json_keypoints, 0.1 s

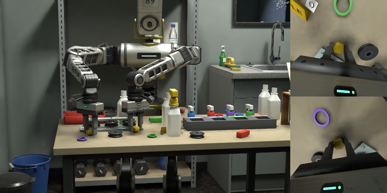R 582 -238 19, 0 0 -100, -59 -81 0, 35. L 531 -54 20, 0 0 -100, 59 -81 0, 34. Base. Camera 2453 14 464, -99 -1 -16, -1 100 0
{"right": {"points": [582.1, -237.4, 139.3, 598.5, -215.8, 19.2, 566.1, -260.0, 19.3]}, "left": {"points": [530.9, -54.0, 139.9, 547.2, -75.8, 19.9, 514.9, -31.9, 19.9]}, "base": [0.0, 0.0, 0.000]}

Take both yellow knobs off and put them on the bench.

{"right": {"points": [582.1, -237.3, 138.4, 601.8, -211.0, 18.4, 562.7, -264.3, 18.5]}, "left": {"points": [531.5, -53.7, 139.1, 552.9, -82.4, 19.1, 510.3, -24.8, 19.1]}}
